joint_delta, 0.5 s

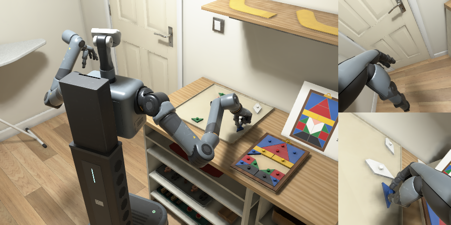R joints -23 54 17 122 32 -73 47, 436 -526 35, 0 1 -100, 82 -58 -1, 3, tips 17 32 124, 25 59 125, 6 44 75, -13 40 67. L joints 8 49 31 131 58 -108 16, 451 426 228, 0 0 -100, -100 0 0, 96, tips 17 13 122, 29 -106 123, 6 -107 125, -18 -107 121. Torso joints 575. Base. Camera -998 -796 1105, 74 36 -57, 42 -91 -3

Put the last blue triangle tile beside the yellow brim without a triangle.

R501498496498496503501497t500503500i500496499m500500496r500500498 L500500499500500500500500 B500500500
